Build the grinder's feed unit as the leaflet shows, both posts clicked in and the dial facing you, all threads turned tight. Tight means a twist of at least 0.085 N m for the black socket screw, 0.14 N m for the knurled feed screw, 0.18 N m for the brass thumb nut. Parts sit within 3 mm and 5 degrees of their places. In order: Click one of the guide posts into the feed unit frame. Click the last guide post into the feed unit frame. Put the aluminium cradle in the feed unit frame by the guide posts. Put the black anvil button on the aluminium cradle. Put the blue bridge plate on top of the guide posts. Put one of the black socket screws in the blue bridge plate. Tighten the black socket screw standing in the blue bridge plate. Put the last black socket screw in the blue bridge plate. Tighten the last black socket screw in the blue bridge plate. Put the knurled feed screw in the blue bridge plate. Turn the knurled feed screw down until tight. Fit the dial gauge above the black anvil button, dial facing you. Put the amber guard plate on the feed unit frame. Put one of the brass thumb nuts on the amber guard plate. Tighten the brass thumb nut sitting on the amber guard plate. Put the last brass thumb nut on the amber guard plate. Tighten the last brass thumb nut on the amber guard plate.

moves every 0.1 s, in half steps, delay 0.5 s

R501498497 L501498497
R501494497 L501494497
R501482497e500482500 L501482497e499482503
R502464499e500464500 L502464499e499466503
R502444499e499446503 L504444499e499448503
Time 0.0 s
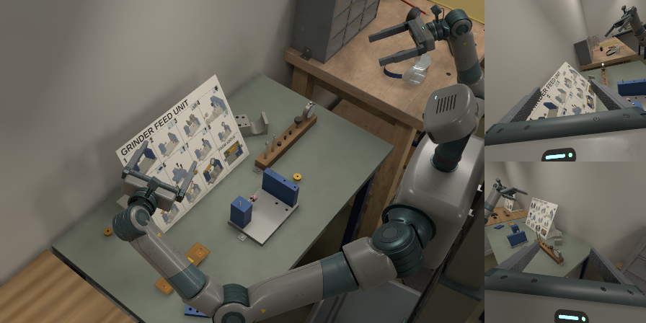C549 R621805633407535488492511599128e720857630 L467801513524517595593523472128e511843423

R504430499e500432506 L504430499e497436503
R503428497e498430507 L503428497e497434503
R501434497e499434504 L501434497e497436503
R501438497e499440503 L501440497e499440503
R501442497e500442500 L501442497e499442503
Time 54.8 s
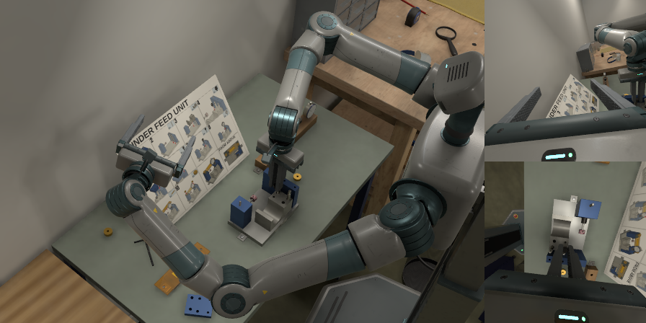C549 R541848522500600500421500562012e572767600 L467777513524517595593522472128e511818423

hold
hold
hold
R501502502
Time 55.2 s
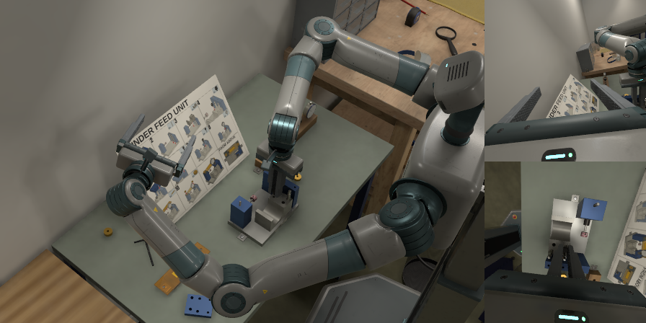C549 R541852522500600500421500562012e572769600 L467776513524517595593523472128e511818423

R501506502
R499510503
R501512502
R501512502
R503512501
R503512501
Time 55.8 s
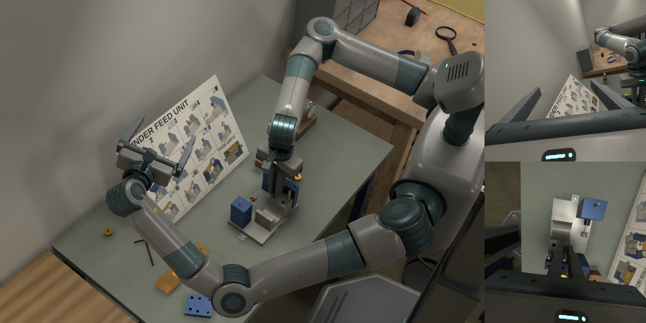C549 R541852522500600500421500562012e572769600 L467776513524517595593523472128e511818423

R503512501
R503512501
R503512501
R503510501
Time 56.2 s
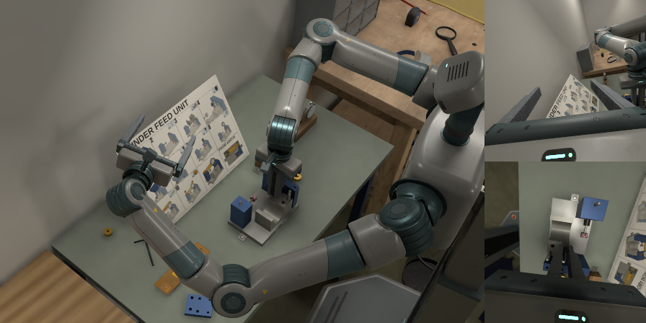C549 R541854522500600500421500562012e571770600 L467777513524517595593522472128e511818423

hold
R503498501
hold
hold
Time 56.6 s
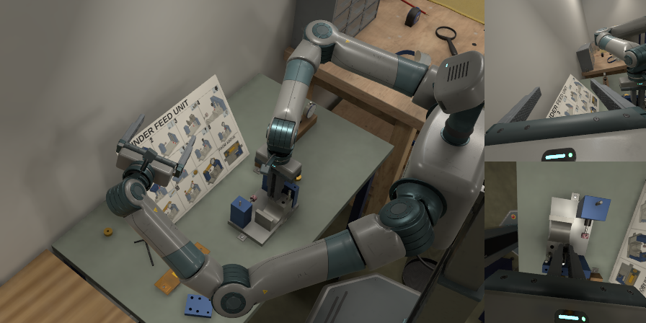C549 R541856522500600500421500562012e571772600 L467776513524517595593523472128e511818423

hold
hold
hold
R503498501500500500514
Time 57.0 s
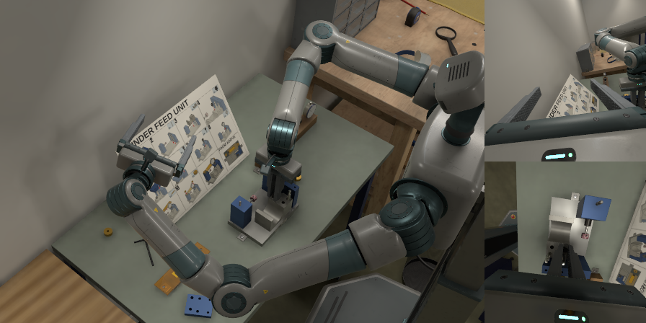C549 R541856522500600500421500562012e571772600 L467776513524517595593523472128e511818423

hold
hold
hold
R504494499 L506500498499500503500
R504474501 L510514486492502509500
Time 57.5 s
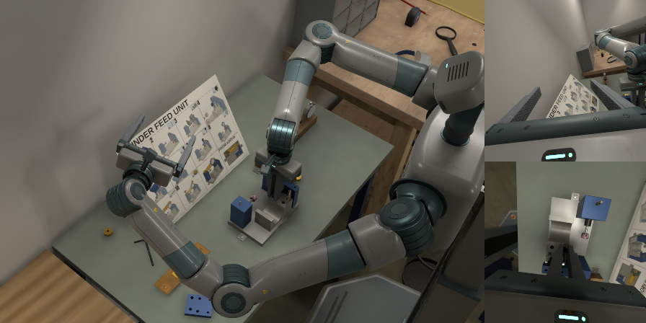C549 R541856522500600500421500562012e571772600 L467776513524517595593523472128e511818423

R504448505 L513530470485504520494
R506416519501500504500 L521552449477506531500
R511398539502500506504 L525570430470510542495
R517396568505500509500 L531584416463514548500
R524410597506500513504 L533592409458518552496
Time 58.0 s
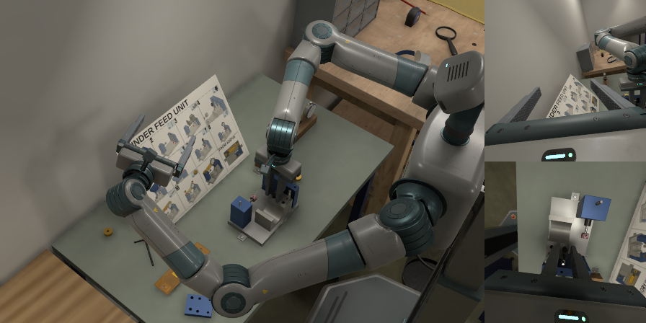C549 R541856522500600500421500562026e571772600 L467777513524518595593523472128e511818422

R529436623508500516500 L532594407456522553500
R532460639508500518503 L531594405456526553495e523468418
R532476645508500518500 L531594403456528551500e526462415
R533484647510500518504 L532594401455532547496e532452407
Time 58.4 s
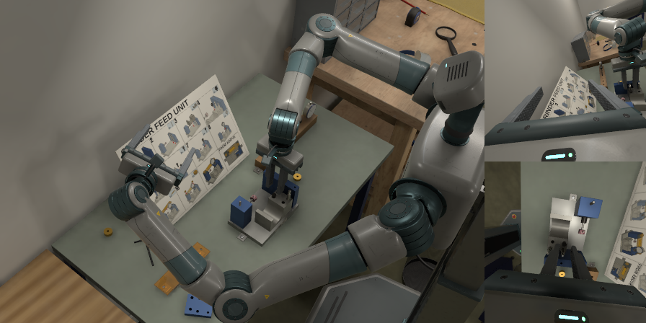C549 R541844525498600500421498562030e575763604 L469785505523533592588534466117e513817414

R533486647510500518500 L531594399454534545500e533452415
R535488649511500520503 L531592397453536543495e535448416
R533488649511500520500e627502595 L531590397453538541500e535456429
R535488649511500520503e633506588 L531590397451540537496
